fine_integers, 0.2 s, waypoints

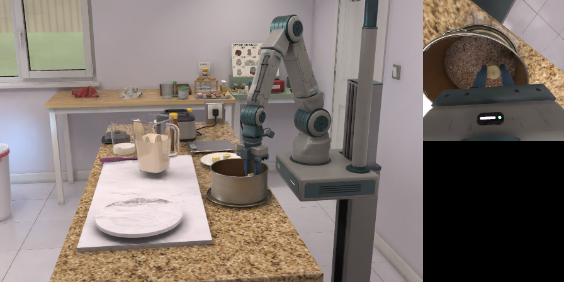R 343 200 79, 0 0 -100, -59 81 0, 30. Base. Camera 695 1784 669, -12 -95 -27, -99 13 -1
34333,19988,7881,9673,-29843,-27,2998,0,0,0

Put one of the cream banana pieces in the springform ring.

34334,20001,5771,9669,-29869,-31,2593,-6,0,5
